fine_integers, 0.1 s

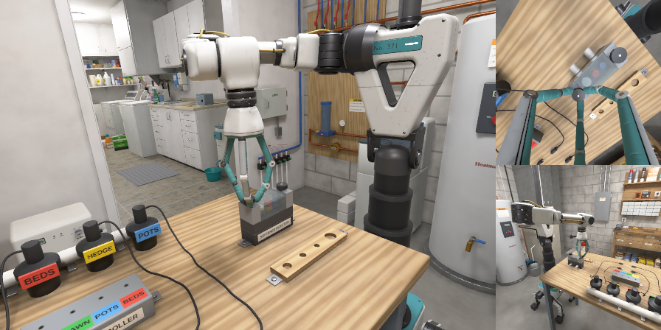R 477 -138 107, 0 0 -100, -16 99 0, 21, tips 0 -17 199, 15 9 199, -11 12 199. Base. Camera 858 274 365, -65 -70 -30, -71 70 -7
47682,-13818,10657,-2482,31308,21,2065,0,-1713,19868,1454,871,19884,-1121,1155,19867,0,0,0

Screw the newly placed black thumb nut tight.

47605,-14013,10728,-2317,31328,4,2071,0,-1812,19868,1554,971,19884,-1221,1156,19867,-3,-10,-1
